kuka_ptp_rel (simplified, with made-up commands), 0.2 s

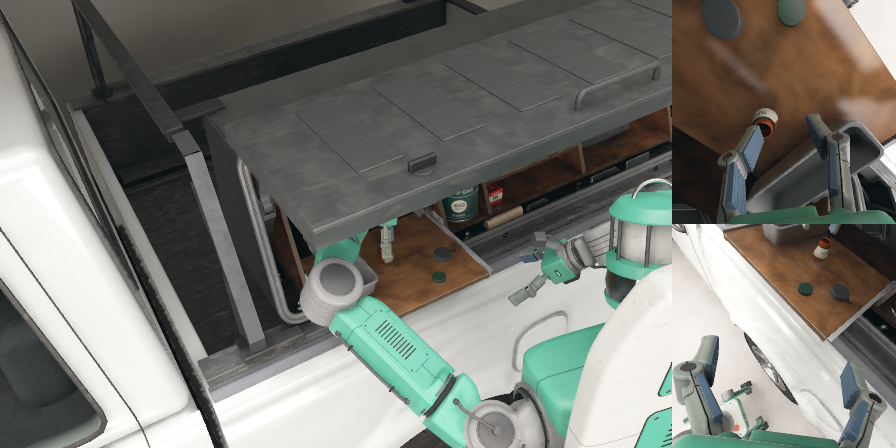R joints 95 17 113 131 66 81 61, 355 70 68, 45 62 -65, 81 -59 0, 116. L joints 124 36 72 79 -64 -98 109, 560 289 73, -1 0 -100, -93 37 1, 50. Torso joints 438. Base. Camera -637 643 1128, 77 -15 -62, -27 -96 -9

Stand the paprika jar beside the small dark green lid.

R: PTP_REL {A1 0.01, A2 -0.09, A3 -0.06, A4 0.03, A5 -0.08, A6 0.04, A7 0.10}
L: PTP_REL {A1 -1.09, A2 -2.91, A3 -0.84, A4 -5.92, A5 0.18, A6 -0.04, A7 0.40}
